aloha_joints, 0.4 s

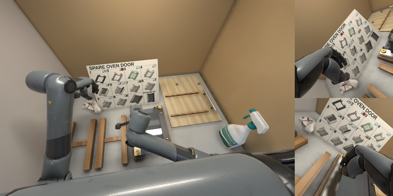R joints 3 16 -60 116 -20 -83 64, 405 24 61, 0 7 -100, 100 0 0, 4, tips 17 36 124, 25 59 125, 6 54 124, -14 43 57. L joints 6 16 -3 130 27 -96 -4, 501 219 198, 0 0 -100, -90 43 0, 25, tips 17 -26 123, 25 -68 124, 6 -68 124, -13 -41 67. Torso joints 744. Base. Camera 121 -10 658, 57 -8 -82, -14 -99 0
[0.108, 0.287, -0.058, 2.266, 0.464, -1.670, -0.076, 0.27, 0.017, -0.026, 0.123, 0.025, -0.068, 0.124, 0.006, -0.068, 0.124, -0.013, -0.041, 0.067, 0.057, 0.286, -1.046, 2.023, -0.358, -1.441, 1.114, 0.05, 0.017, 0.036, 0.124, 0.025, 0.059, 0.125, 0.006, 0.054, 0.124, -0.014, 0.043, 0.057, 0.744, 0.000, 0.000, 0.000]

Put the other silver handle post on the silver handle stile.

[0.109, 0.287, -0.058, 2.264, 0.464, -1.669, -0.076, 0.27, 0.016, -0.026, 0.123, 0.026, -0.068, 0.124, 0.006, -0.069, 0.125, -0.013, -0.041, 0.067, 0.053, 0.290, -1.046, 2.013, -0.361, -1.425, 1.119, 0.00, 0.017, 0.036, 0.123, 0.025, 0.058, 0.125, 0.006, 0.054, 0.124, -0.013, 0.043, 0.057, 0.744, 0.000, 0.000, 0.000]
